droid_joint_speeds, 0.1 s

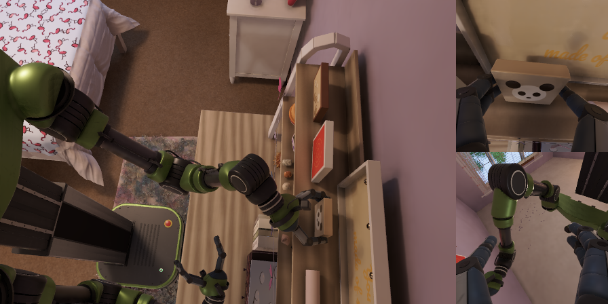R joints 8 5 90 109 -87 -145, 448 -77 519, -45 69 56, -76 -62 16, 116, tips 0 -67 145, 12 66 147, -12 66 147. L joints -15 43 104 28 -82 94, 766 21 695, 88 -1 -47, -1 -100 1, 84, tips 0 47 145, 12 -53 147, -12 -54 146. Torso joints 795. Camera 540 -133 1539, -3 35 -94, 100 9 0

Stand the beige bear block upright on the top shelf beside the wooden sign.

[0.00, 0.00, 0.00, 0.00, 0.00, 0.00, 0.08, 0.000, 0.000, 0.000, 0.000, 0.000, 0.000, 0.000, 0.000, 0.000, 0.00, -0.05, 0.00, 0.00, 0.04, -0.02, 0.45, 0.000, 0.000, 0.000, 0.000, 0.000, 0.000, 0.000, 0.000, 0.000, 0.000]
